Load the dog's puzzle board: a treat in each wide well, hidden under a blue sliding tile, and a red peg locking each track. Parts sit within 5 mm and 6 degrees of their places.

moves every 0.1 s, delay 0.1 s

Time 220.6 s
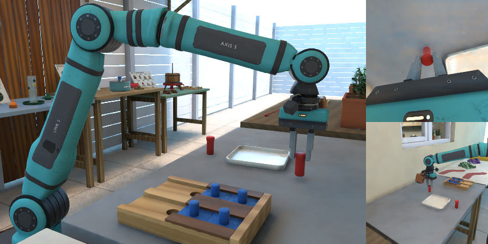C511 R576557440500600500413500549026

R445470471
R438483467
R435491465
R434496465
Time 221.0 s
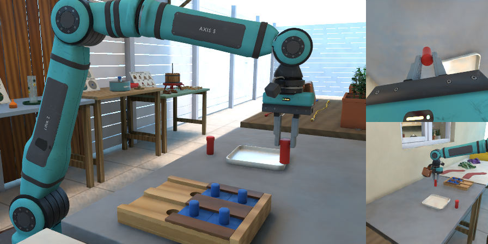C511 R562547432500600500413500549026

R433497464
R433498464
R433498464
R433499464
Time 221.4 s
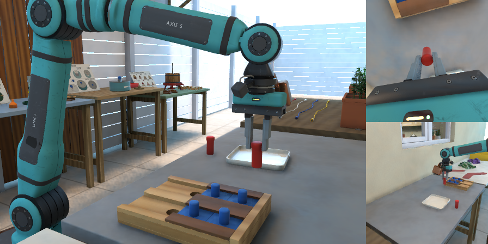C511 R541547421500600500413500549026

R434500465
R435503465
R438507468
R451511474
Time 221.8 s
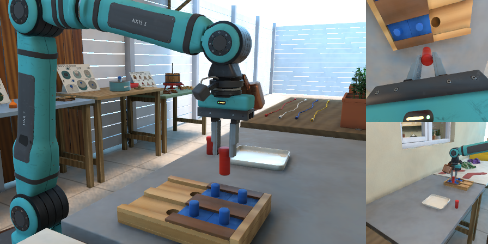C511 R521547410501600501413500549026

R466513482
R481510490
hold
hold
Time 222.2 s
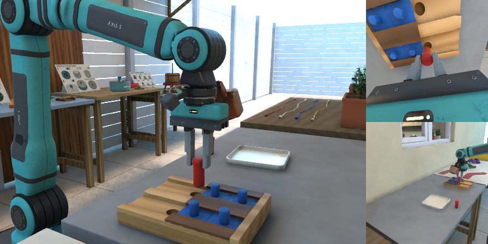C511 R509551403500600500413500549026

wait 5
R500500501
hold
hold
hold
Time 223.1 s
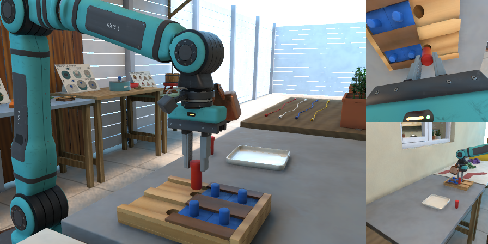C511 R508552403500600500413500549026

hold
R498503500
R498509500
R498514500
R499517500
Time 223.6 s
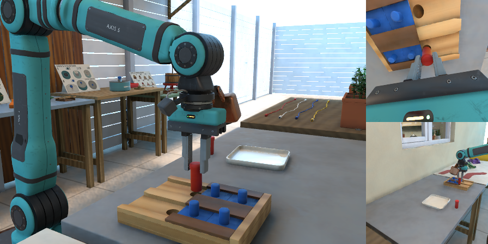C511 R508553403500600500413500549026

R499515500
R499513500
hold
R499504501
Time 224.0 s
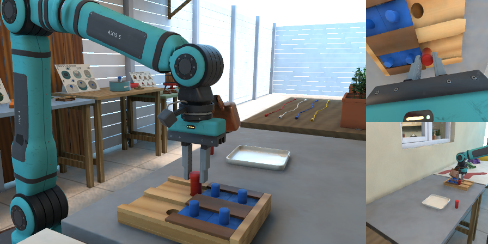C511 R508558402500600500413500549026

hold
hold
R499500501500500500513
hold
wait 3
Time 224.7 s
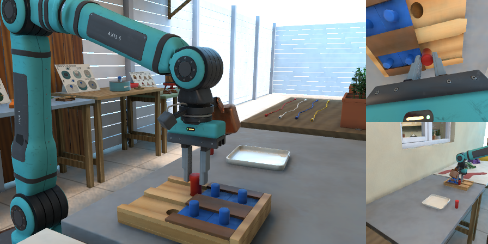C511 R508559403500600500413500549026

hold
R499499500
hold
R499497500
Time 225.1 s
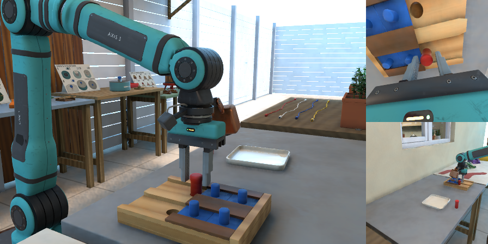C511 R508559403500600500413500549039

R499489500
R500480503
R502471519
R506468537
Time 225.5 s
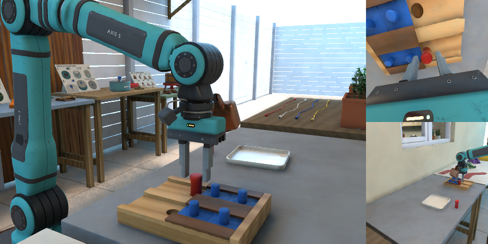C511 R508556403500600500413500549039

R509474556
R511482567
R511491573
R512496575
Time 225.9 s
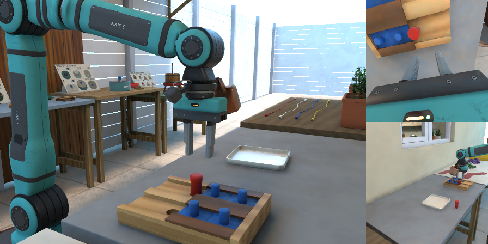C511 R511549419500600500413500549039

R511497576
R512499576
R511499576
R512499576
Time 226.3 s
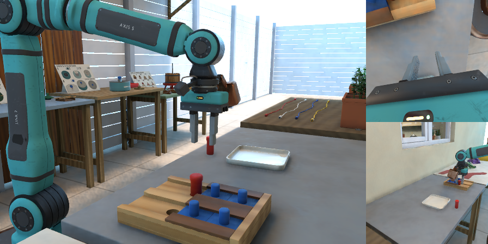C511 R515548442500600499413500549039

R512499577
R512499577
R512500577
R511500576
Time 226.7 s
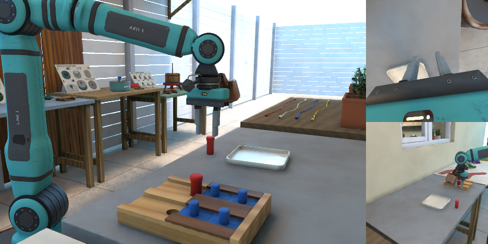C511 R519548466500600499413500549039

R511502574
R510505571
R508509557
R506511541
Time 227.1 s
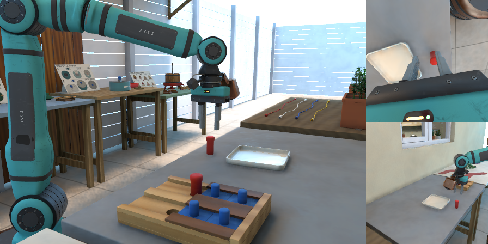C511 R522549488500600499413500549039

R503509523
hold
hold
hold
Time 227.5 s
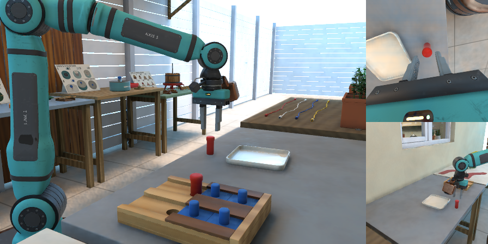C511 R524552496500600500413500549039

R499499501
hold
R499500500500500500509
R499510499
R499521499
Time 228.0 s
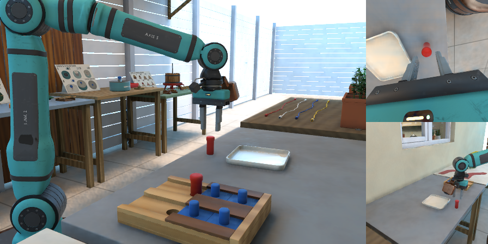C511 R524552496500600500413500549048

R499526499
R499525500
R498517500
hold
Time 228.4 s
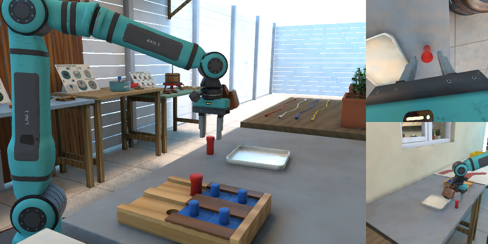C511 R524560496500600500413500549048

hold
hold
hold
R499499500500500499468
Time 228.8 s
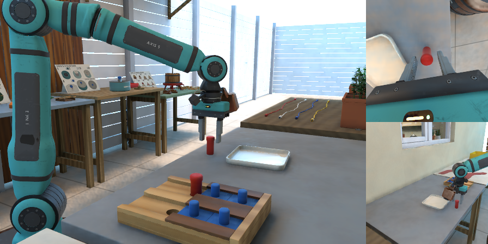C511 R524561496500600500413500549048

hold
hold
R499498500500500500500
R499497500
R499489500
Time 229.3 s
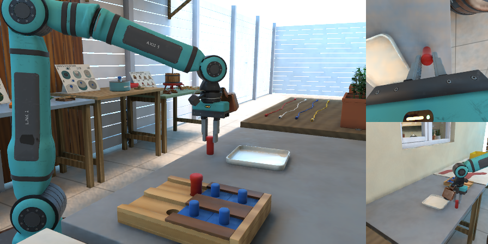C511 R524561496500600500413500549026

R499479498
R497462492
R495449483
R491446468
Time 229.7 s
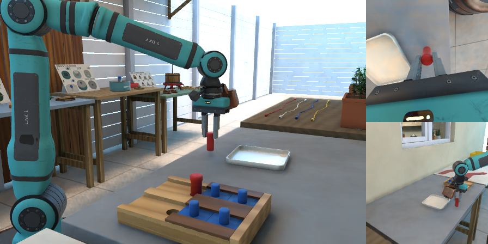C511 R524557495500600500413500549026

R488452454
R484466441
R483479433
R481490429
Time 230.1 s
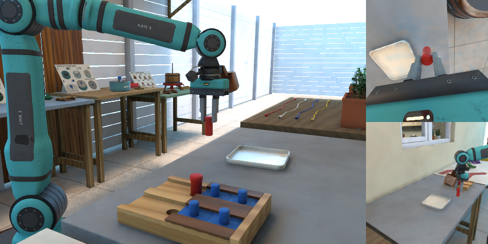C511 R521542484500600501413500549026

R481495427
R481498426
R481499426
R480500426
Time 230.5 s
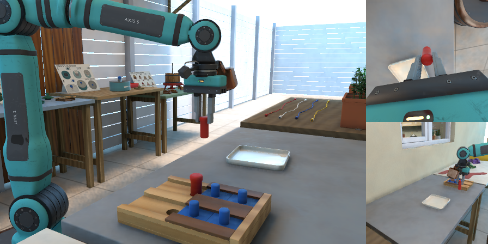C511 R516539462500600501413500549026

R480500426
R480499426
R481499426
R481499425
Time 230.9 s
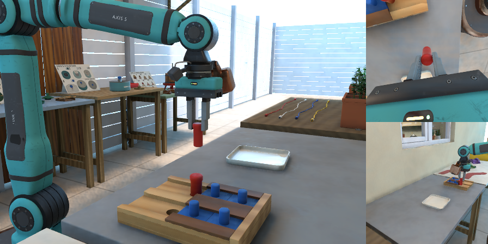C511 R510539439500600501413500549026

R481500425
R481500426
R481501426
R481503426
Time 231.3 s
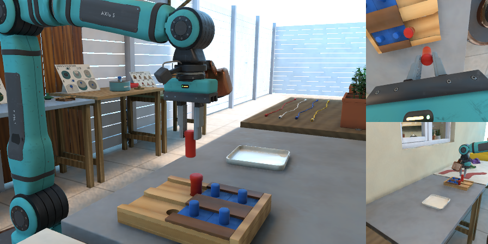C511 R505539416500600501413500549026

R481507427
R483518432
R485527440
R489531458
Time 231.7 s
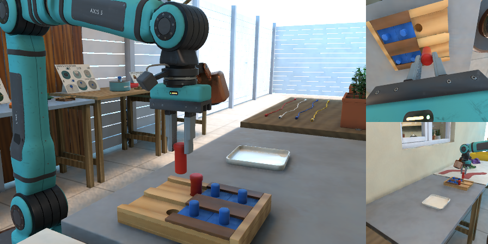C511 R499541394500600501413500549026

R493529475
R496520489
hold
hold
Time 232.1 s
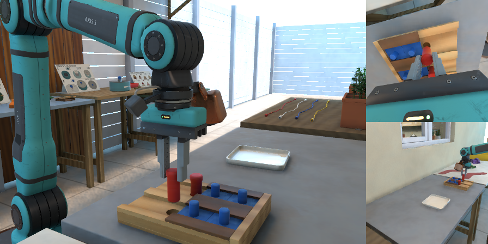C511 R497550383500600500413500549026

hold
hold
R499499500
R499500500
R499504500
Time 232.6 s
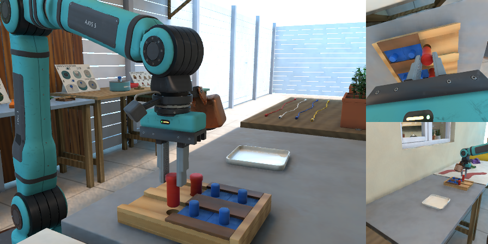C511 R496551383500600500413500549026

R499509500
R499514500
R499516500
R499516500
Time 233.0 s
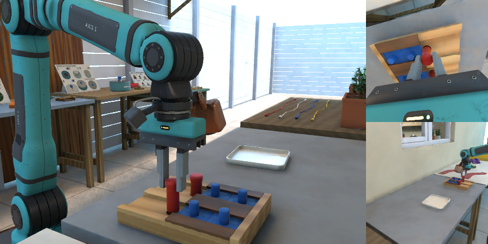C511 R496554383500600500413500549026

R499513501
R499509501
hold
hold
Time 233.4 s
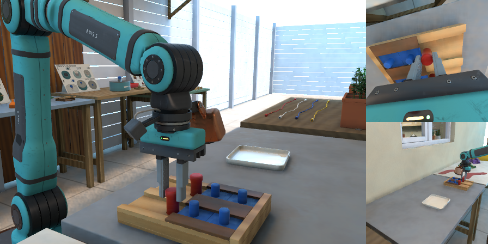C511 R496559383500600500413500549026

hold
R500499500500500500513
hold
hold
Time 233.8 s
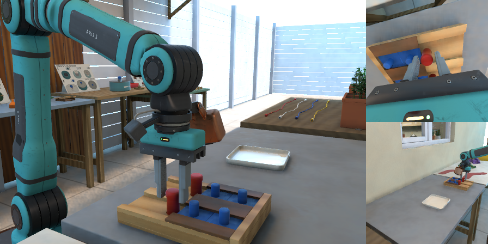C511 R496559383500600500413500549039

hold
R499497501
R499490501
R499479501
R497461503
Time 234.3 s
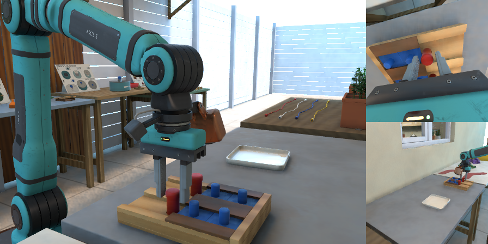C511 R496558383500600500413500549039

R493445506
R485438513
R478440519
R477452520
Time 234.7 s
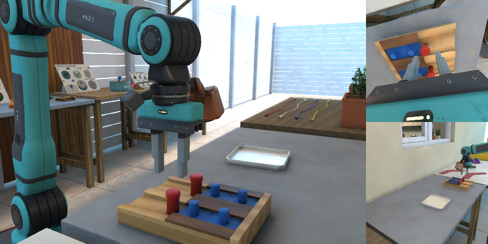C511 R495545384500600500413500549039

R479466518
R487480511
R493490506
hold
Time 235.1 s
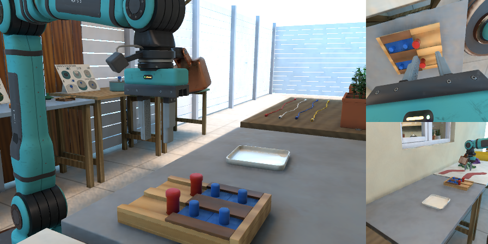C511 R489532389500600500413500549039

hold
hold
R499499501
hold
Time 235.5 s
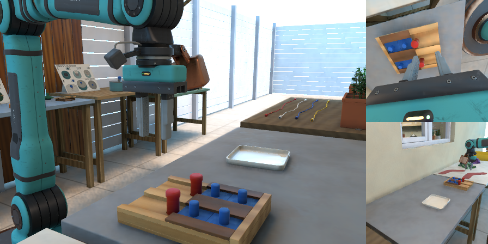C511 R488531390500600500413500549039

hold
hold
hold
hold
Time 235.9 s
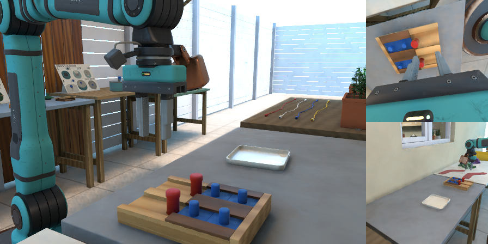C511 R488532390500600500413500549039

hold
hold
hold
hold
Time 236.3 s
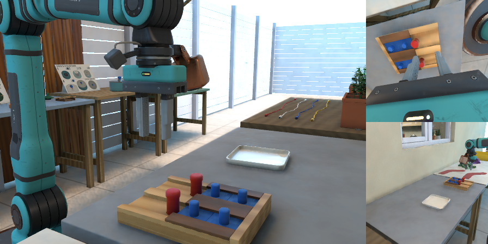C511 R488532390500600500413500549039

done
